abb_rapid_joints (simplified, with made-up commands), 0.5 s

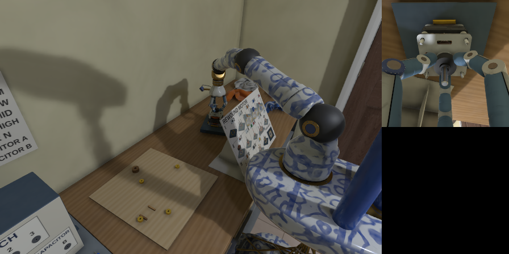R joints 22 67 -27 52 27 66 56, 581 -346 120, -1 -1 -100, -19 -98 1, 26, tips 0 -22 146, 18 10 146, -19 10 146. Torso joints 590. Base. Camera 65 635 681, 49 -69 -53, -82 -58 0
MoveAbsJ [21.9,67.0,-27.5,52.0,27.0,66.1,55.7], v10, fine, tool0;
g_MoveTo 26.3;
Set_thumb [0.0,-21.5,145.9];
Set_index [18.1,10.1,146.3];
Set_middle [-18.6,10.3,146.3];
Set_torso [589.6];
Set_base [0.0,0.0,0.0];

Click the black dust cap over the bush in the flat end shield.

MoveAbsJ [21.9,67.7,-27.3,52.4,27.2,65.1,55.6], v20, fine, tool0;
g_MoveTo 11.7;
Set_thumb [0.0,-11.1,141.6];
Set_index [4.4,2.9,140.1];
Set_middle [-5.1,2.8,139.5];
